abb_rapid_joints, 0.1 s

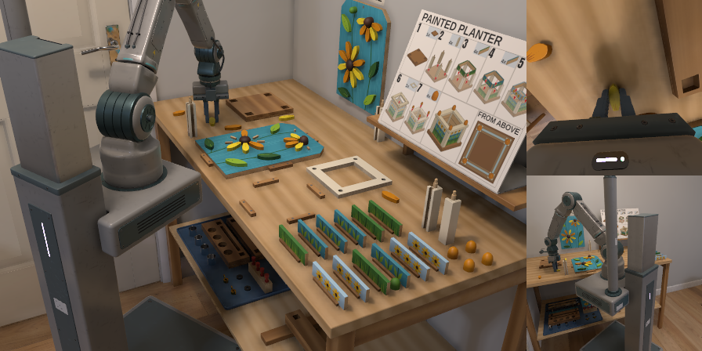R joints -16 37 1 109 0 35 -25, 529 141 14, 1 1 -100, 67 -74 0, 19. Torso joints 469. Base. Camera -777 -992 739, 72 51 -48, 58 -82 -1
MoveAbsJ [-16.2,36.5,0.6,108.5,-0.2,34.6,-25.4], vmax, fine, tool0;
g_MoveTo 18.7;
Set_torso [469.4];
Set_base [0.0,0.0,0.0];

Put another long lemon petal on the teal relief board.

MoveAbsJ [-16.2,35.6,0.6,108.5,-0.2,35.5,-25.4], vmax, fine, tool0;
g_MoveTo 0.0;
